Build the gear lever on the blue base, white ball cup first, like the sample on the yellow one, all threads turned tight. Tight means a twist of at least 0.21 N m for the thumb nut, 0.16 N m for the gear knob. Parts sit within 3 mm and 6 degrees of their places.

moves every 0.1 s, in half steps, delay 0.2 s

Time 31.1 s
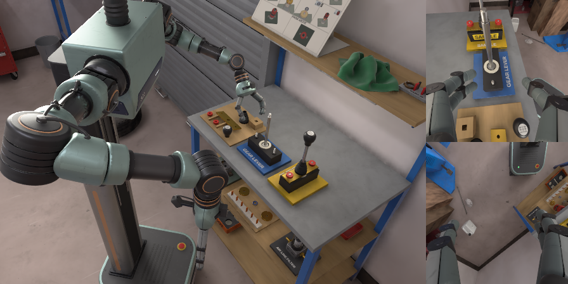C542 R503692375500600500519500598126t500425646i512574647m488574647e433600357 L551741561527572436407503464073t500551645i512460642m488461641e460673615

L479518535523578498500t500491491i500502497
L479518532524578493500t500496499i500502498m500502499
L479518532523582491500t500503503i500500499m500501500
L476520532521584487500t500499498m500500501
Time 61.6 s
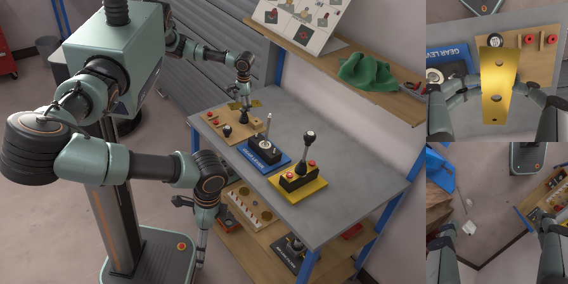C542 R503692375500600500519500598126t500425646i512574647m488574647e433600357 L540745580499600501467498594042t500530630i512471630m488471630e465684605

L524442465499560494500
L525440463499562494500
L525440463499562494500
L525442461498560493500
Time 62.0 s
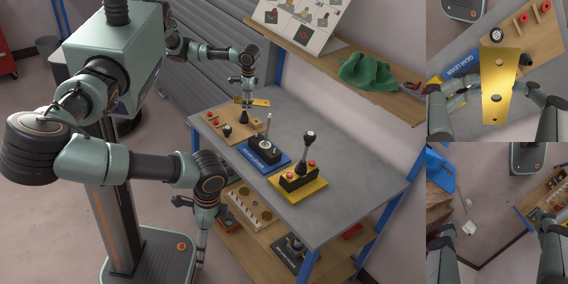C542 R503692375500600500519500598126t500425646i512574647m488574647e433600357 L545734573503600502505498600042t500530630i512471630m488471630e470686602

L530446454498560493500
L536456447497560495500
L545478439497560495500
L547500433497558495500
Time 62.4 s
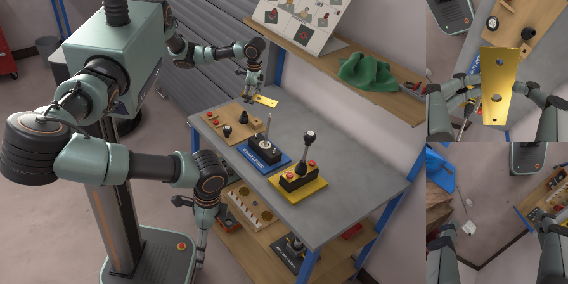C542 R503692376500600500519500598126t500425646i512574647m488574647e433600357 L552722563507600498553498585042t500530630i512471630m488471630e477689595

L542514439497548497500
L531520453497534497500
L515514476500518497500
hold
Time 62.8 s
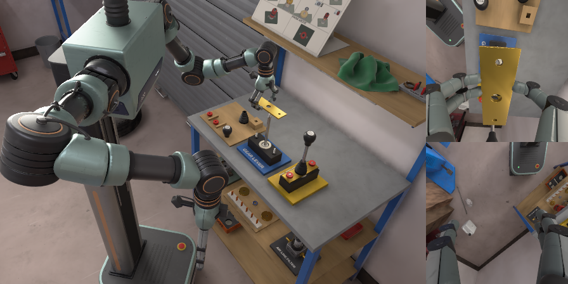C542 R503692375500600500519500598126t500425646i512574647m488574647e433600357 L561722551507599493579499561042t500530630i512471630m488471630e487696576

hold
L496496505
L497496503498500499500
hold
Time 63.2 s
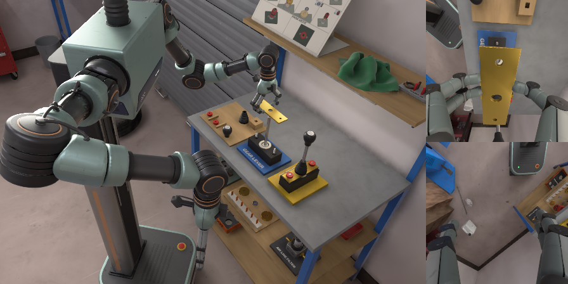C542 R503692375500600500519500598126t500425646i512574647m488574647e432600357 L563724547508599492584498555042t500530630i512471630m488471630e488697571

L500500500
L500506500497500500500
L499510502
L497516503
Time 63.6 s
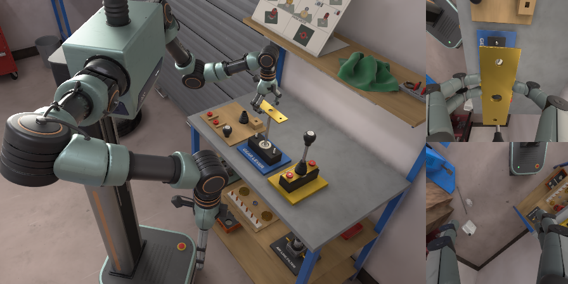C542 R503692375500600500519500598126t500425646i512574647m488574647e433600357 L563724547508599492584498555042t500530630i512471630m488471630e488697571

L497522503
L496532502
L497544500498500499500
L497558500495500496500
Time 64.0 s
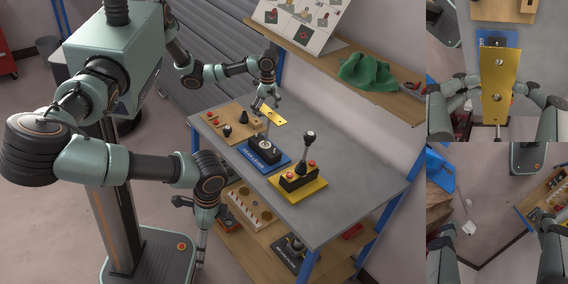C542 R503692375500600500519500598126t500425646i512574647m488574647e433600357 L563729548507599491584499555042t500530630i512471630m488471630e486698571

L499574502491500495500t500484491i500514497m500513496
L499582502491500495500
L497584503494500495500
L497576500
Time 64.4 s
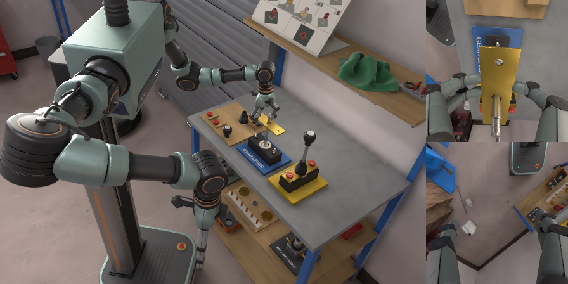C542 R503692375500600500519500598126t500425646i512574647m488574647e433600357 L564744547509599487584499555042t500530630i512471630m488471631e482700571

L497562500
L498548499
L499528502
hold
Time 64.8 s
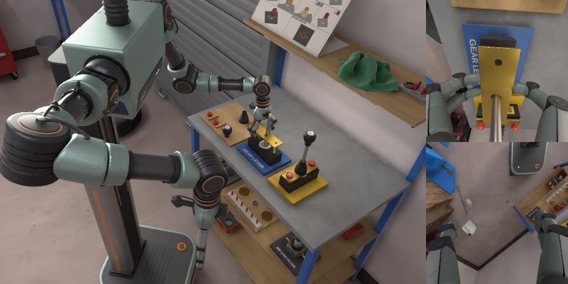C542 R503692375500600500519500598126t500425646i512574647m488574647e433600357 L563758547510598485584499555042t500529629i512470631m488470632e478701569

hold
hold
L497498500496500502500
L497502500495500503500t500486494i500515495m500515494
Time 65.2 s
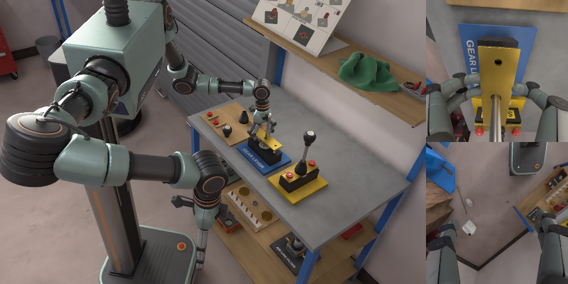C542 R503692375500600500519500598126t500425646i512574647m488574647e433600357 L564763547511598485584499555042t500529629i512470631m488470632e478702568

L497506500
L499510502499500502500
L497514500
L497516500502500501500
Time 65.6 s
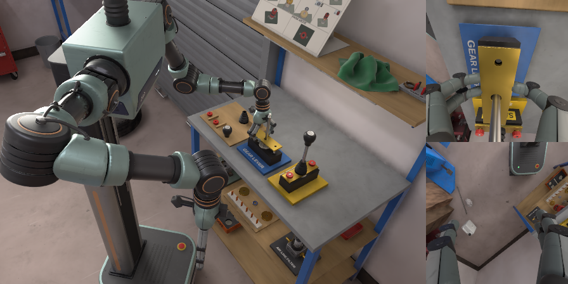C542 R503692375500600500519500598126t500425646i512574647m488574647e433600357 L563764547509598483584502555042t500529629i512471631m488470632e479701568

L497520500
L499518502502500501500
L499510502
hold
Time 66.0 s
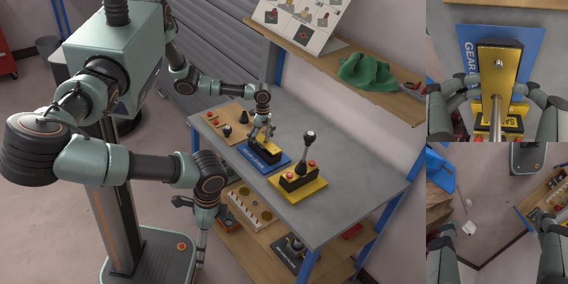C542 R503692375500600500519500598126t500425646i512574647m488574647e433600357 L563768547508598484584502555042t500530629i512471631m488471632e480701566

hold
L499500502t500487496i500512498m500512496
Lt500498506i500501509m500499507
Lt500520518i500477518m500479516
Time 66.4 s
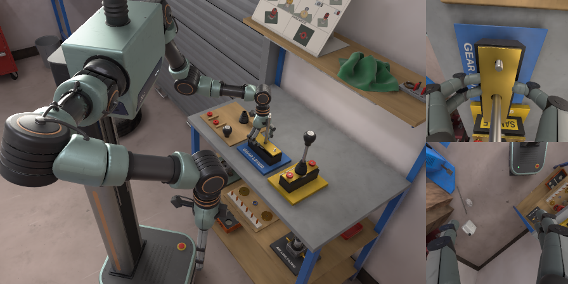C542 R503692375500600500519500598126t500425646i512574647m488574647e433600357 L563770547507599485584502555042t500530629i512471630m488471632e481701566

Lt500535517i500460517m500461515
L496512499500500500500t500542511i500456511m500460508
hold
Lt500515498i500466498m500489498
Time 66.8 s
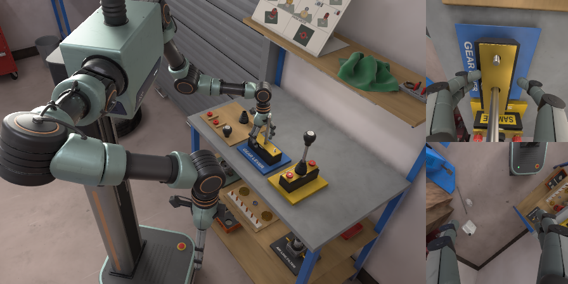C542 R502692375500600500519500598126t500425646i512574647m488574647e433600357 L564766548508599485584501554080t500552647i512466645m488444648e481701566

Lt500506498i500491497
Li500498499
L492488506t500492499i500509500m500508500
L491480511t500488500i500512500m500512500
